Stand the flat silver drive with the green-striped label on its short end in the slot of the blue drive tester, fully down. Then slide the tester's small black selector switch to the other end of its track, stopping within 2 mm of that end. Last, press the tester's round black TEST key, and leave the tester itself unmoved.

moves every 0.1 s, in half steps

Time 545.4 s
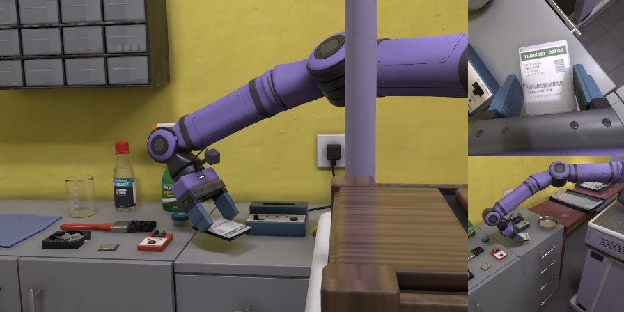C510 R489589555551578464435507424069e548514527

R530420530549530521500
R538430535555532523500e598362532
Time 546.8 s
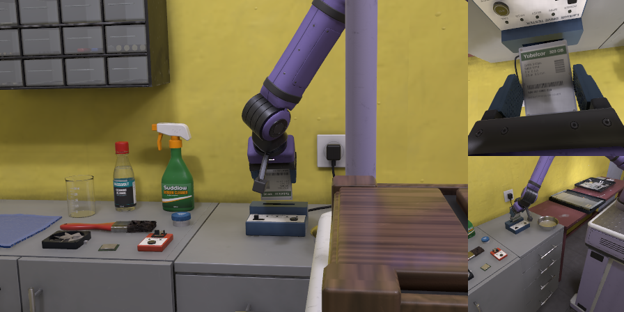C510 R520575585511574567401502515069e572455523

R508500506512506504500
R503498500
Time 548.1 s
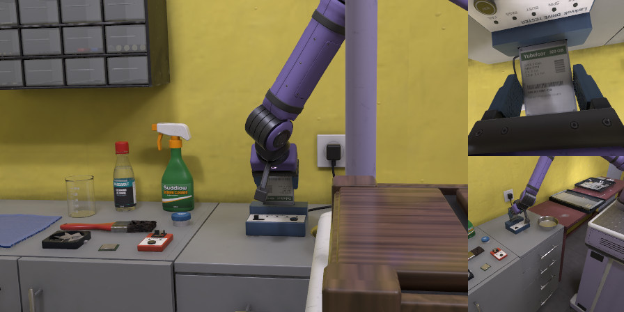C510 R521579590511572569401500516069e571460526

R501504498
hold
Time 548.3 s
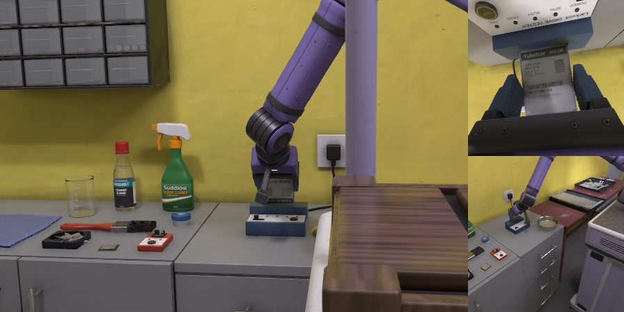C510 R521580591511572569401500516069e571461526

hold
hold
R501504498
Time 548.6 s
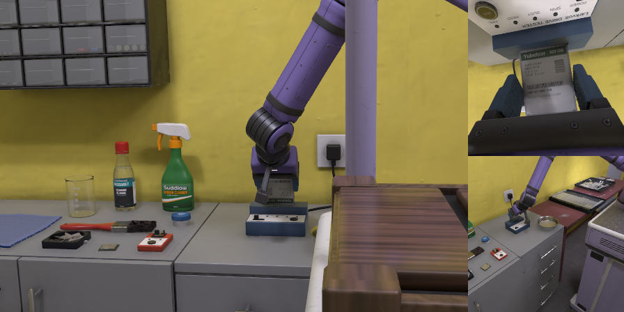C510 R521580591511572569401500516069e571461526

R501514498
R501522498
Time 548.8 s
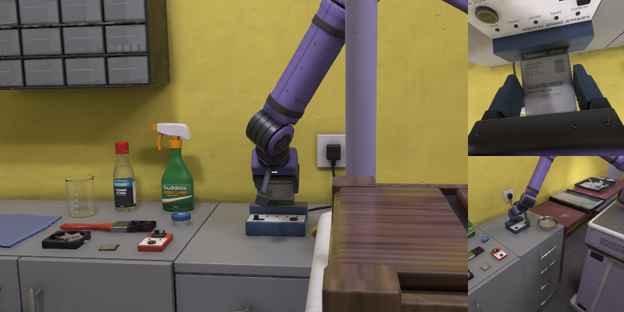C510 R521582591511572569401500516069e570462526

R500526497
R501524496
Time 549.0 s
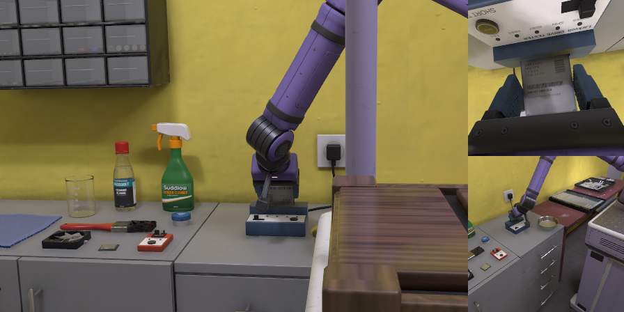C510 R521585591511572569401500516069e570465527

R500514497
hold
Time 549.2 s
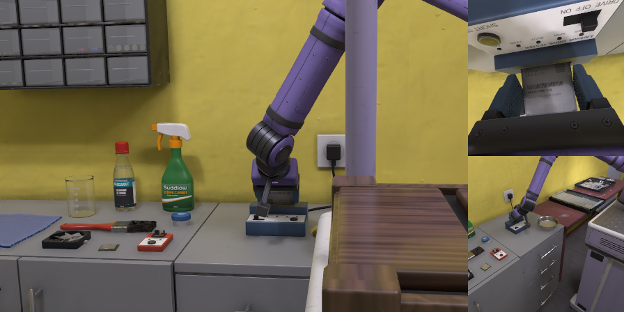C510 R521587591511571569401500516069e569466528

hold
hold
R501500498499500502517
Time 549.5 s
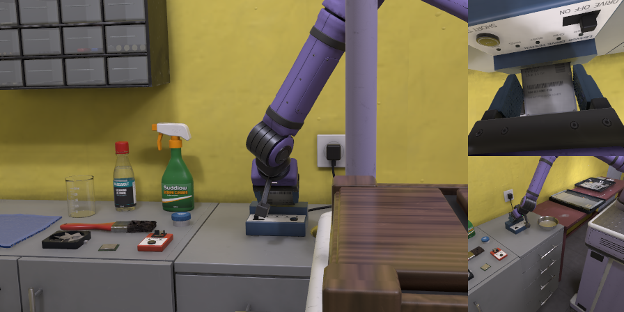C510 R521587591511571569401500516069e569466528

hold
hold
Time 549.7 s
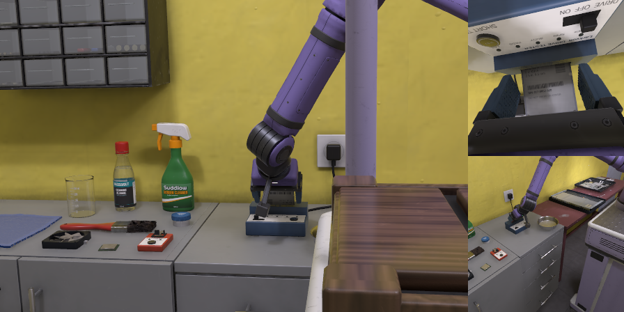C510 R521587591511572569401500516086e569466528

hold
R500496490
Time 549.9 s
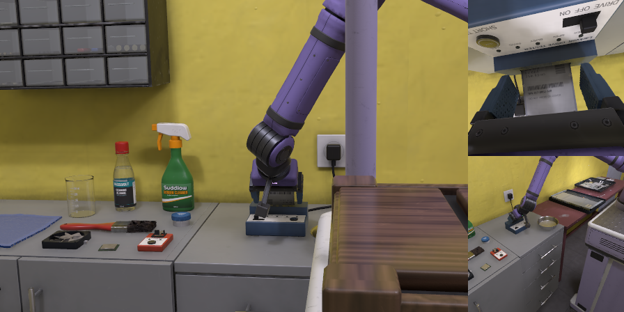C510 R521587591511572569401500516086e569466528

R497492478
R479492467496500499500
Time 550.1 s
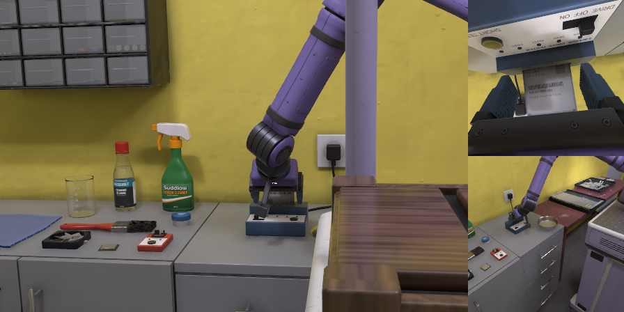C510 R521587589511572569401500516086e569465527

R453498463487500501500
R434504469482502504460
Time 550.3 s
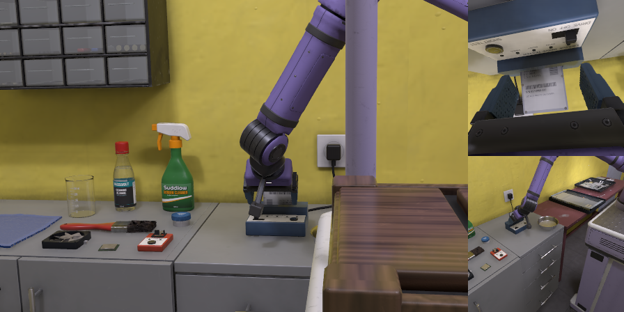C510 R516587585511575565401500516086e567465526

R432512485480502503460
R447514498484500501460
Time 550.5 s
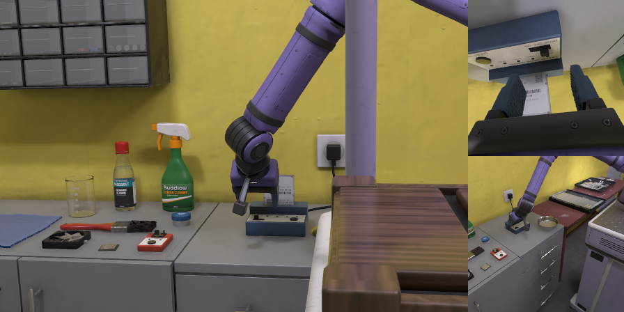C510 R508588583510580560401500517052e565468527

R468510499492500501460
R487504498496500502466
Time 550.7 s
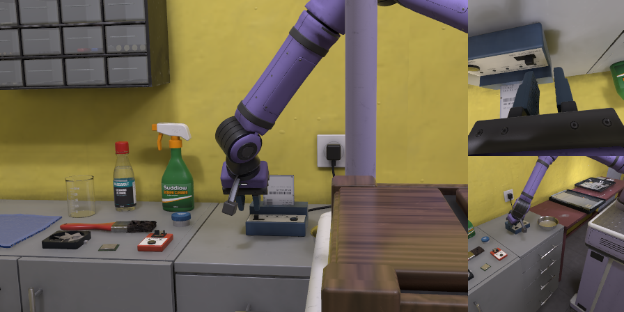C510 R504590583510582557401501517013e563471527

hold
hold
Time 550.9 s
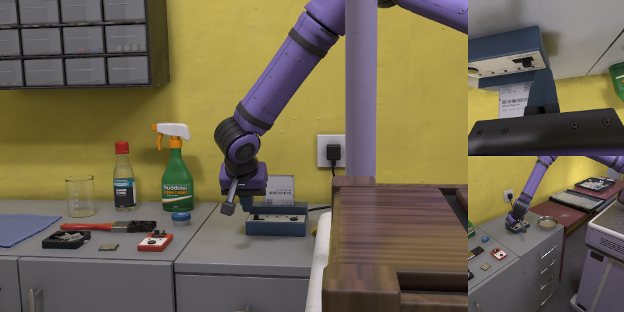C510 R504590583510582556401500517000e563471527

hold
hold
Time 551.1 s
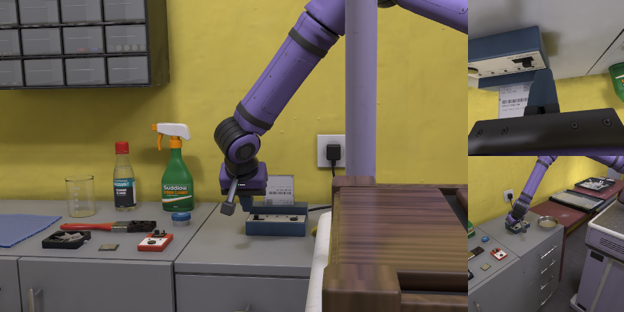C510 R504590583510582556401500517000e563471527

hold
R501504498
R502512497
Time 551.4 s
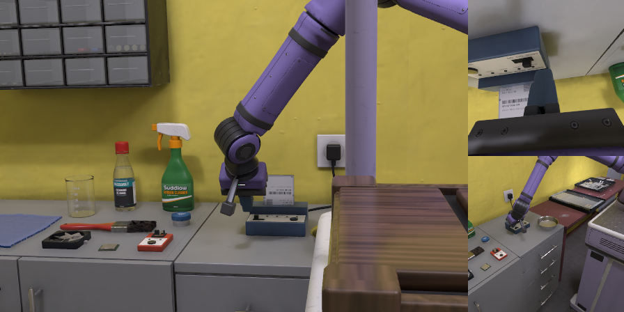C510 R504590583510582556401500517000e563472527

R508514496
R514510495502498501500
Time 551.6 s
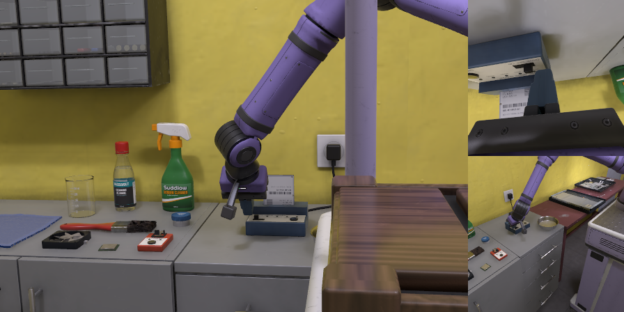C510 R504592583510582556401500517000e563473528

R516504495
R516500495
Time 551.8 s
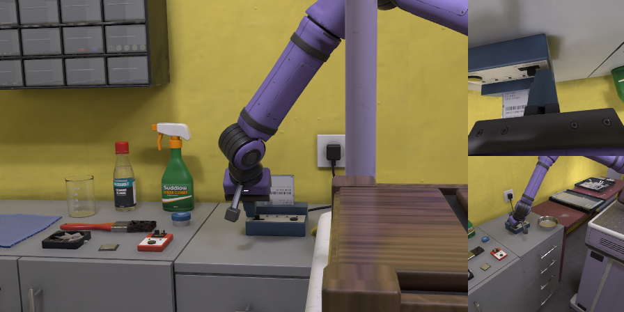C510 R506593583509582557401499516000e564472528

R512498497
R507498498
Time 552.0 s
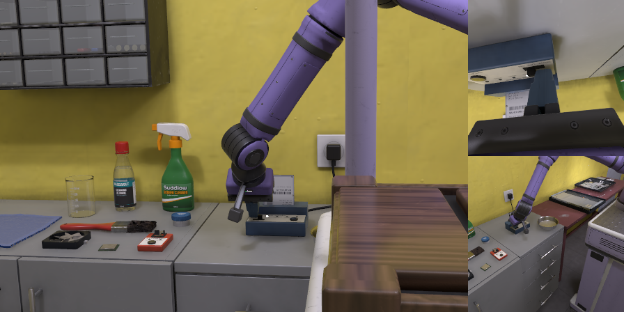C510 R507593582509582557401499516000e564472528

R504498498
hold
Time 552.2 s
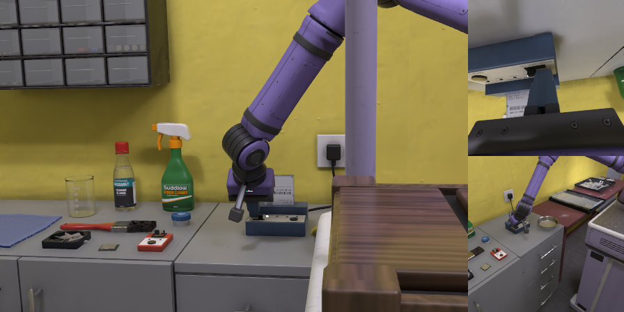C510 R508593582509582557401499516000e564471528

hold
hold
R498482499
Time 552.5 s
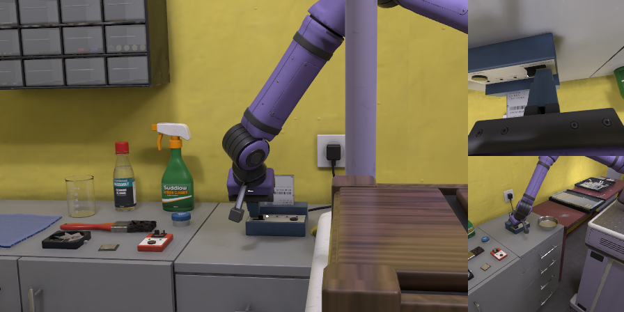C510 R508593582509582557401499516000e564471528

R498468499
R520468497
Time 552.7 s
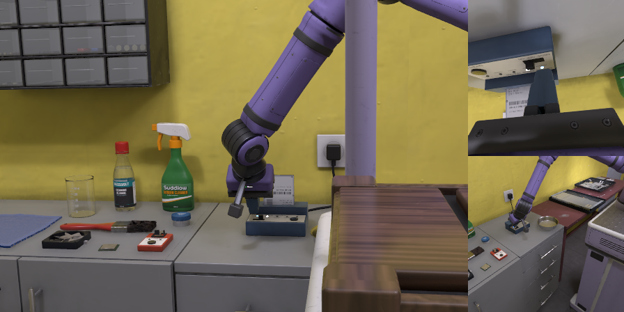C510 R507590582509582557401499516000e565469527

R548478493
R570488489e542468503
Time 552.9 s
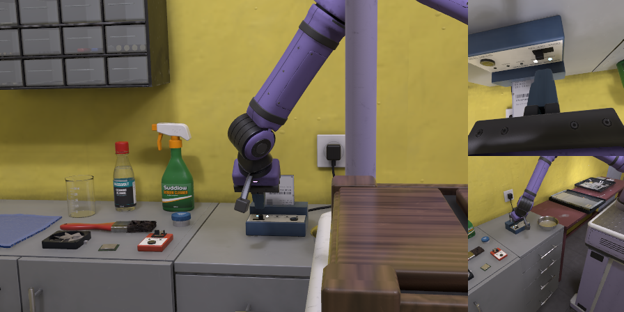C510 R512587582509582557401500516000e568465527

R579498486e545474506
R574508490e537484507
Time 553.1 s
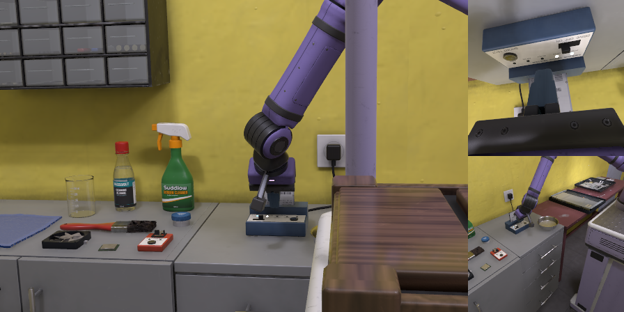C510 R521587581509582557401499516000e573462527

R557516490e524496508
R535522493e511510508
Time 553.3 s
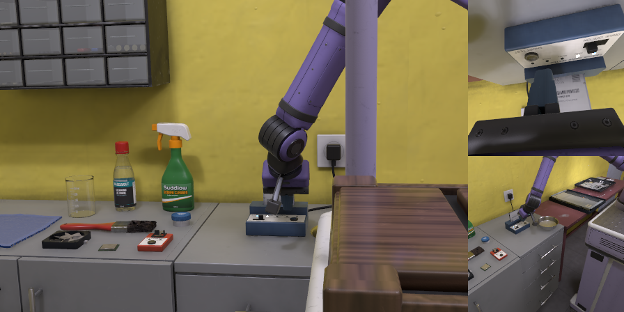C510 R527589580509582557401499516000e576461528

R515524496e500518510
R501518498e497518508
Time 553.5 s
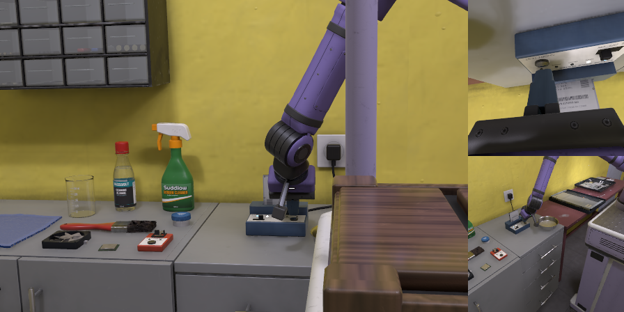C510 R529592579509582557401500516000e576463529

R500510497
hold
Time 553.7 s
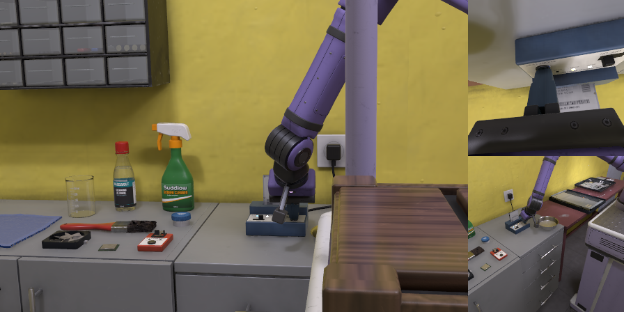C510 R529593579509582557401500516000e576464530

R501500498
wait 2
R500490497
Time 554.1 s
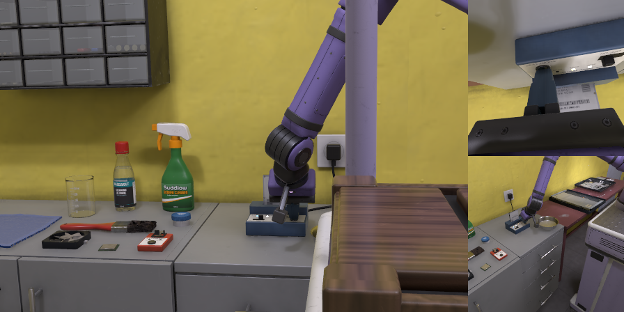C510 R529593579509582556401500516000e576464530

R500474493501500498540
R497446483501500498540
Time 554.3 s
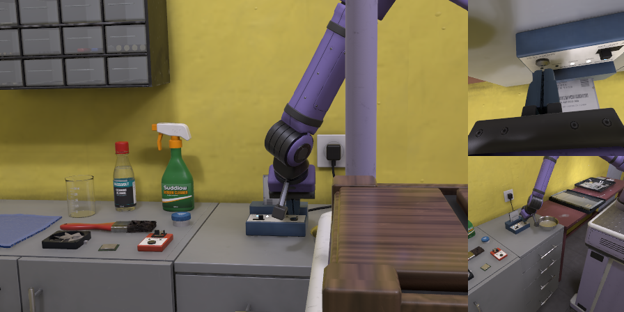C510 R529590579509582557401500516012e576462529

R495422469500500500540
R492412450500500500540
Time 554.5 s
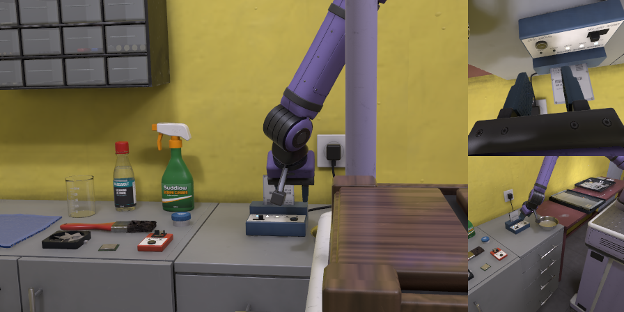C510 R528581575509582557401500516052e577455525

R492414437500500500540
R489426440500500500532
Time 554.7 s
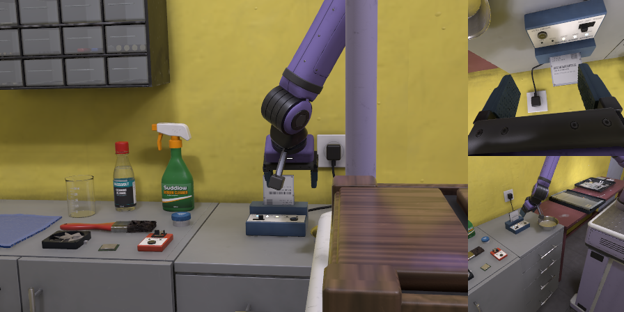C510 R527572568509582557401500516091e578447520

R493442452
R495462469
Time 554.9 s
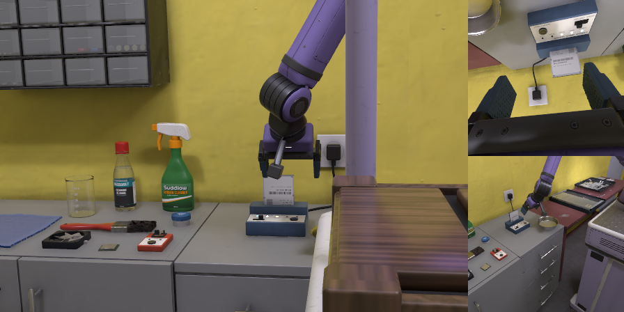C510 R526566563509582557401500516094e578441516

R497480483
hold
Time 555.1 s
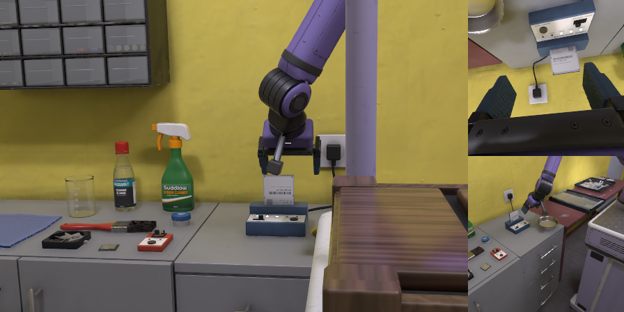C510 R526565562509582557401500516094e579439514

hold
hold
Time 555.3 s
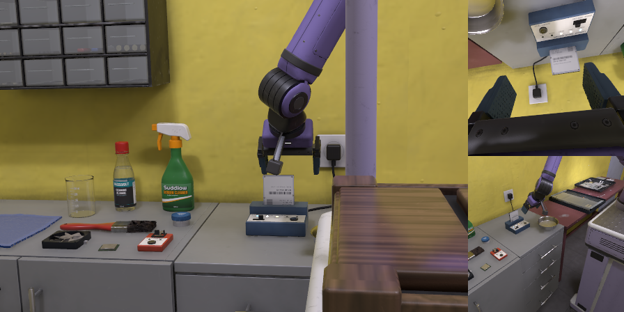C510 R526565562509582557401500516094e579439514

hold
hold
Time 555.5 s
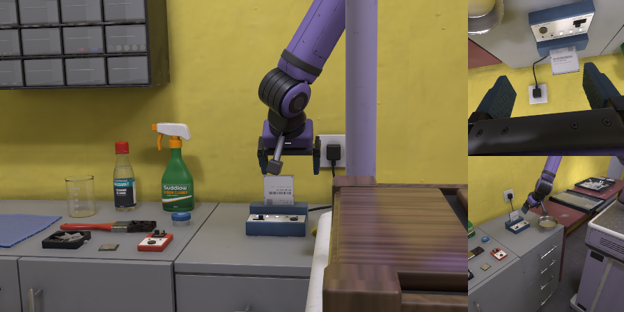C510 R526565562509582557401500516094e579439514

hold
hold
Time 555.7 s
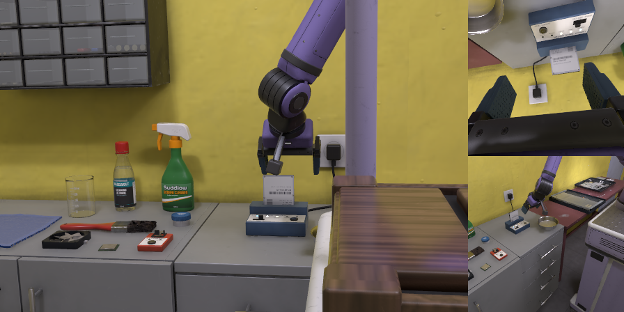C510 R526565562509582557401500516094e579439514

hold
hold
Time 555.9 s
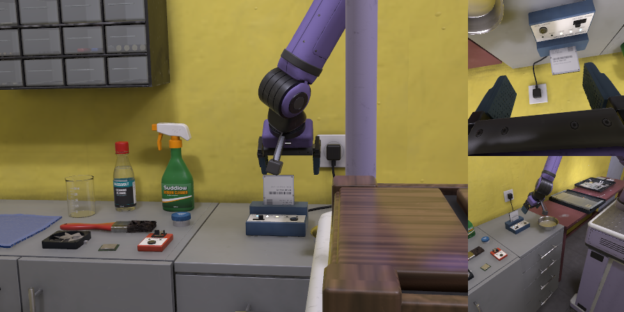C510 R526565562509582557401500516094e579439514

done
